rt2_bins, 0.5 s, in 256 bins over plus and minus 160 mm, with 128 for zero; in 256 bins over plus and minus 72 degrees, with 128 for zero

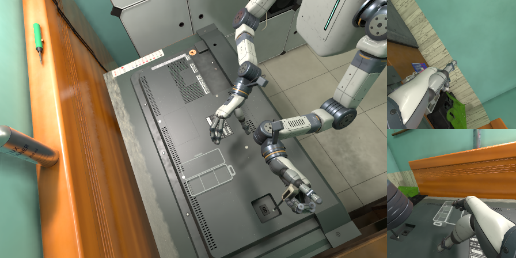R 483 190 178, 18 73 -66, 97 -3 23, 96, tips 15 -12 123, 21 106 124, 4 106 125, -13 107 122, -28 104 102. L 478 468 309, 72 69 9, 69 -72 2, 0, tips 66 -95 80, 22 -58 88, 5 -60 92, -12 -56 88, -30 -52 76. Camera 620 459 917, -3 -43 -90, -92 37 -15

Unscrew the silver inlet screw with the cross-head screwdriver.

0 128 128 128 128 128 128 0 128 128 128 128 128 128 128 128 128 128 128 128 128 128 128 131 116 127 126 129 64 255 127 128 127 128 128 128 128 128 128 128 128 128 129 129 127
